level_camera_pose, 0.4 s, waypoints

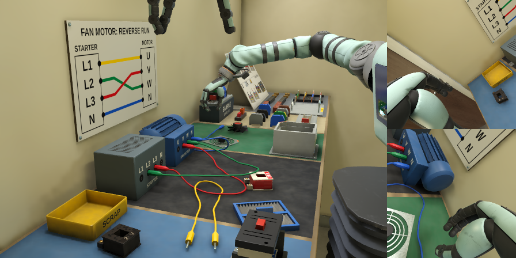R 69 285 1284, 0 100 -1, -98 0 -20, 22, tips 13 22 105, 20 57 105, 6 57 105. L 2 -1 499, 0 100 0, 99 0 -17, 80, tips 13 6 104, 18 -86 105, 3 -86 105. Base. Camera 391, 0 27 96, 100 1 0
R517571571500600499402500480022t500500500i500500500m500500500 L500500375500600500599500483080t500500500i500500500m500500500 B500500500

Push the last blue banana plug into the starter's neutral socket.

R520574587500600500405500530022t500499500m500501500
